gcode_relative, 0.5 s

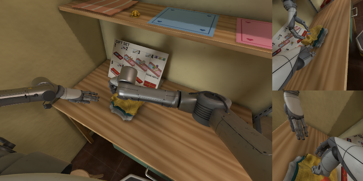R 559 270 123, 2 -1 -100, 54 84 0, 40, tips 14 22 134, 25 79 135, 7 79 135, -11 79 132. L 449 473 71, 8 12 -99, -58 81 5, 37, tips 30 -105 101, 29 -154 105, 4 -162 115, -19 -156 105. Base. Head 16 49. Camera 130 26 696, 63 18 -75, 28 -96 0

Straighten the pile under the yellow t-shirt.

T1 G91 G1 X-26.7 Y-67.7 Z5.7 A-1.5 B-1.0 C-2.6 S39.9
T2 G91 G1 X41.2 Y-1.2 Z-6.4 A0.0 B-0.6 C-7.1 S37.5
